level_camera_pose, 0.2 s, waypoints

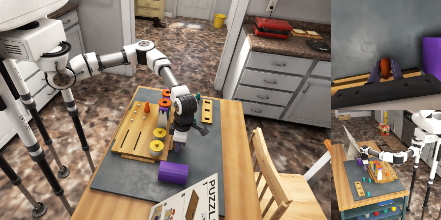R 98 645 518, 0 100 0, -18 0 -98, 27. Base. Camera 672, 4 66 75, 100 -7 0
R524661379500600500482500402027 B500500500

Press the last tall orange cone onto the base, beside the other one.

R524659379500600500482500402000
